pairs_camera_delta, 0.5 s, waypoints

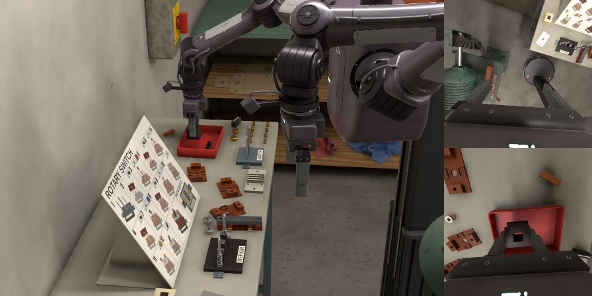R -93 -62 2227, 1 88 47, 16 -47 87, 48. L 136 45 1225, 2 88 47, -6 -47 88, 110. Base. Camera 1068, -2 -88 -47

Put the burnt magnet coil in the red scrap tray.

R: position x=+0 y=+5 z=+1 grip=-6 | L: position x=+0 y=+0 z=+0 | base forward=+0 left=+0 turn_left=+0.0
